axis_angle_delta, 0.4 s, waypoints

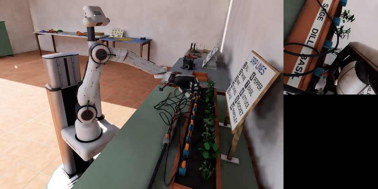R 523 513 961, 88 -25 -41, 27 96 1, 0, tips 25 53 155, 26 79 157, 9 64 89, -14 61 80, -31 59 72. Base. Camera 882 -432 1420, -60 68 -43, 74 67 3

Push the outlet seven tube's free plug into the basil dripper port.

position: 0.0 -0.1 -1.0; rotation: -0.02 0.00 1.00 8.9; gripper: 0.0; thumb: 0.2 1.4 -0.7; index: 0.3 -1.4 -0.8; middle: 0.0 0.0 0.0; ring: 0.0 0.0 0.0; little: 0.1 0.0 0.0
base: 0.0 0.0 0.0
